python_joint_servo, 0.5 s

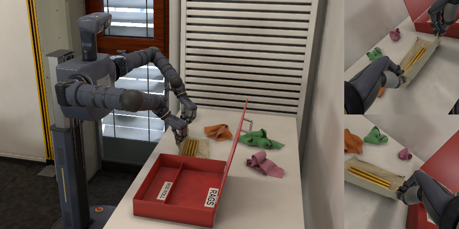R joints 96 13 -112 112 -136 74 -69, 490 43 908, 7 8 -99, 100 6 7, 0, tips 14 37 125, 20 48 125, 4 46 125, -12 47 122, -27 49 110. L joints 94 79 -113 126 61 -38 46, 452 257 904, -4 -18 -98, -96 29 -2, 0, tips 15 -42 125, 22 -52 126, 5 -50 126, -13 -47 121, -27 -49 109. Torso joints 680. Base. Camera 1031 -1624 1747, -31 87 -38, 94 33 0
right.servo_j([1.669, 0.230, -1.948, 1.955, -2.371, 1.299, -1.213])
right.gripper.move(0.000)
right.move_thumb(0.014, 0.037, 0.125)
right.move_index(0.020, 0.048, 0.125)
right.move_middle(0.004, 0.046, 0.125)
right.move_ring(-0.012, 0.047, 0.122)
right.move_little(-0.027, 0.049, 0.110)
left.servo_j([1.648, 1.381, -1.973, 2.200, 1.066, -0.664, 0.801])
left.gripper.move(0.000)
left.move_thumb(0.015, -0.042, 0.125)
left.move_index(0.022, -0.052, 0.126)
left.move_middle(0.005, -0.050, 0.126)
left.move_ring(-0.013, -0.047, 0.121)
left.move_little(-0.027, -0.049, 0.109)
torso.move(0.680)
base.move(0.000, 0.000, 0.000)

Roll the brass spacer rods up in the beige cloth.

right.servo_j([1.696, 0.233, -1.942, 2.016, -2.401, 1.351, -1.174])
right.move_thumb(0.016, 0.053, 0.119)
right.move_index(0.020, 0.041, 0.122)
right.move_middle(0.004, 0.043, 0.123)
right.move_ring(-0.012, 0.048, 0.122)
left.servo_j([1.665, 1.427, -1.950, 2.253, 1.058, -0.689, 0.814])
left.move_thumb(0.016, -0.056, 0.119)
left.move_index(0.020, -0.042, 0.123)
left.move_middle(0.004, -0.046, 0.124)
left.move_little(-0.027, -0.050, 0.109)
